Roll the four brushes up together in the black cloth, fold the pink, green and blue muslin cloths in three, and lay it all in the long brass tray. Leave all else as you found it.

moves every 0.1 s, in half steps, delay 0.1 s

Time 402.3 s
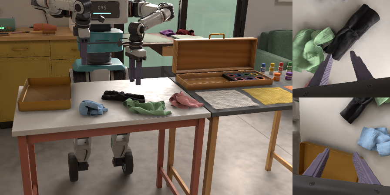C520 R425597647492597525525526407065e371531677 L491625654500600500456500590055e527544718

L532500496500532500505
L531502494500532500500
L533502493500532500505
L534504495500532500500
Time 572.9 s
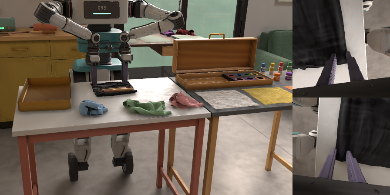C520 R428650716500600500529500404027e376546675 L470650730500600501471499596027e541557730

R500506500500500500497
hold
L500506500500500500496
hold
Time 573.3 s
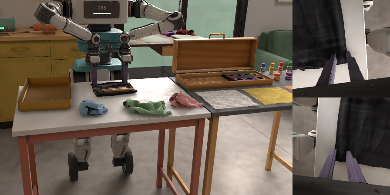C520 R428650716500600500529500404024e376547675 L470650729500600500471500596023e541557730

L501504498500500500503
hold
hold
hold
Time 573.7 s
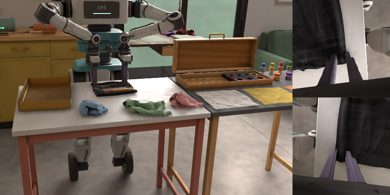C520 R428650716500600500529500404024e376547675 L470650729500600500471500596023e541557730

R500504500500500500503
hold
hold
R499504498500500500497 L501504498500500500495
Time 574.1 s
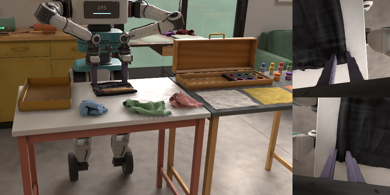C520 R428650716500600500529500404025e376547675 L470650729500600500471500596026e541557730

R501504496500500500490 L501504498500500500490
R501504496500500500490 L501504496
R500504494500500500490 L503504495498500501490
R500504494500500500490 L503504495498500501496
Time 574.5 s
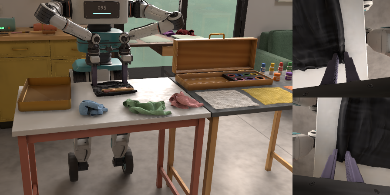C520 R428650715500600500529500404017e376547675 L471650729500600500471500596017e541557730

R500504494500500500492 L503504495500500500492
R500504494 L502504493
R502504493 L502504493
L503504495498500501497
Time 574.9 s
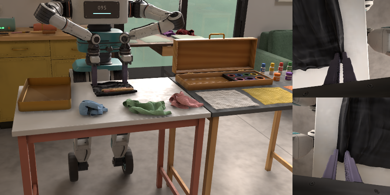C520 R428650714500600500529500404008e375546675 L471650728500600500471500596005e541557730

R501504496 L503504495
R502504493 L501506496
L501506496
R501504496
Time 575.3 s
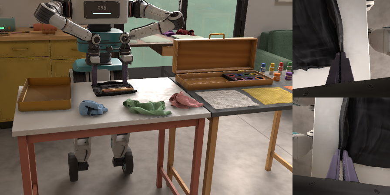C520 R428650714500600500529500404008e375546675 L471650728500600500471500596003e541557730

hold
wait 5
R505490495 L505492497
R508476492 L509478494
R510466489 L508466492
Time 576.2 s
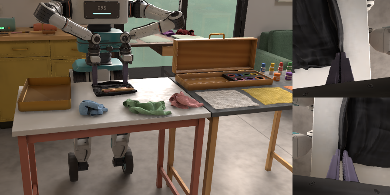C520 R430647712500600500529500404008e375545675 L472647726500600500471500596003e543555731

R507462488 L506462490
R507458481e490464503 L506458484
R508454477 L508452477
R509450473 L509448473
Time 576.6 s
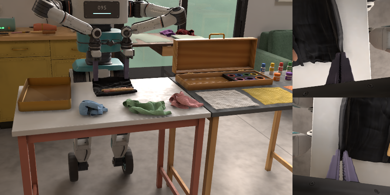C520 R431637708500600500529500404008e372537676 L474637722500600500471500596003e545548733

R508450469 L510450468
R511452464 L511452464
R513456461 L511456462
R511462462 L511462462e503472505
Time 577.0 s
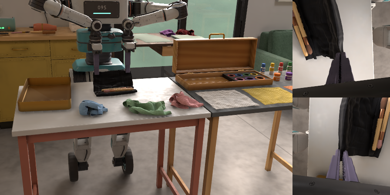C520 R433627701500600500529500404008e368531677 L476627715500600500471500596003e546542735

R513468461 L513468461e499478502
R512472460 L512472460e499480502
R511474458 L513474457e498488501
R513476455 L513476455e498492499
